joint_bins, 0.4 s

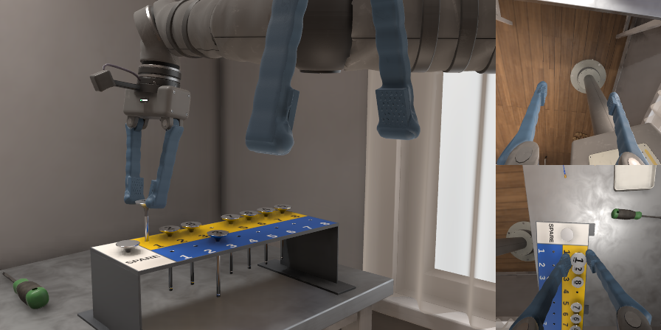R joints 90 -22 86 61 61 121 28, 683 -276 178, 6 18 -98, 95 -31 0, 31. L joints 113 26 -85 122 -100 112 -148, 338 43 308, 0 0 -100, -48 -88 0, 124. Camera 270 425 336, 34 -93 -14, -94 -34 0

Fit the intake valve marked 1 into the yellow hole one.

116 127 127 131 144 114 133 2 128 128 128 128 128 128 128 255
